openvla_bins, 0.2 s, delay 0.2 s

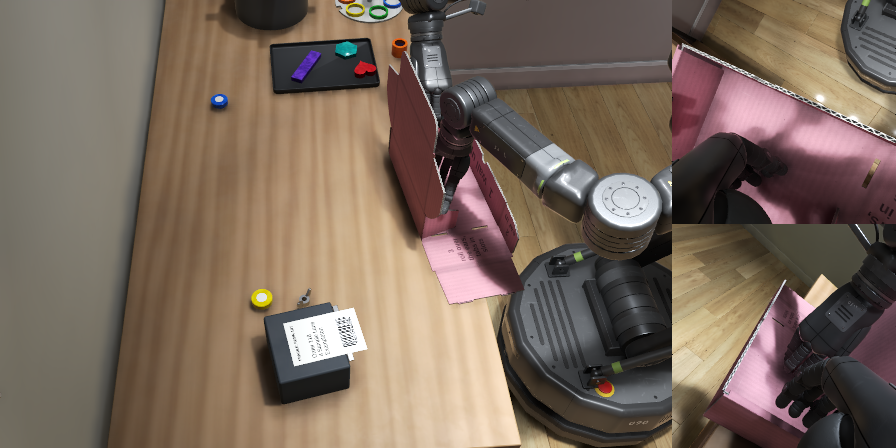R 192 -223 1397, 0 63 78, 14 77 -62, 47, tips 15 18 125, 22 80 126, 3 80 127, -13 76 122, -27 78 109. L 199 -47 1311, -23 91 34, -15 32 -94, 91, tips 16 10 124, 19 -93 128, 4 -99 125, -13 -97 122, -28 -97 106. Base. Camera 1836, 0 -63 -78

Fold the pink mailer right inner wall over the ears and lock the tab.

133 139 117 127 156 163 161 128 128 128 128 128 128 128 123 127 128 128 128 128 130 128 133 121 117 139 109 111 206 128 127 128 128 128 128 128 128 128 128 128 128 128 128 128 128 128 128
